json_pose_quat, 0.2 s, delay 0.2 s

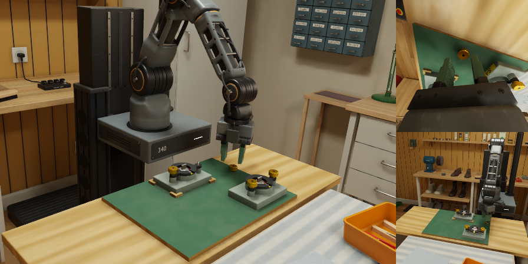R 448 -27 57, -1 -1 -100, 88 47 -1, 37. Base. Camera 1050 -854 482, -63 70 -33, 73 68 6
{"arm": {"position": [0.448, -0.027, 0.057], "rotation": [0.001, -0.515, -0.857, 0.004], "gripper": 0.037}, "base": [0.000, 0.000, 0.000]}

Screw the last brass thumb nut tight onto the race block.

{"arm": {"position": [0.449, -0.021, 0.049], "rotation": [0.000, -0.485, -0.874, 0.004]}}
